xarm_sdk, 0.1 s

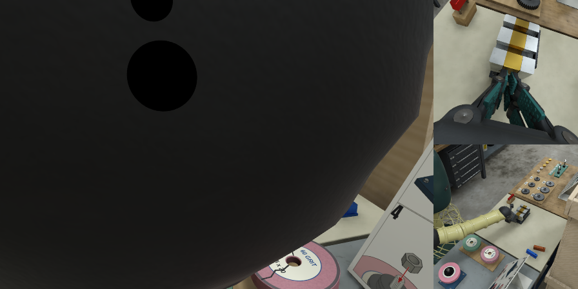R 777 -118 61, 20 55 -81, 93 -37 -2, 6. Camera 394 -668 357, 54 78 -30, 81 -58 -3
arm.set_servo_cartesian([777.3, -117.5, 61.1, -178.8, -35.8, 67.4])
arm.set_gripper_position(44)

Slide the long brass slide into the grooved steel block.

arm.set_servo_cartesian([779.6, -128.2, 88.4, -179.5, -35.8, 66.4])
arm.set_gripper_position(76)
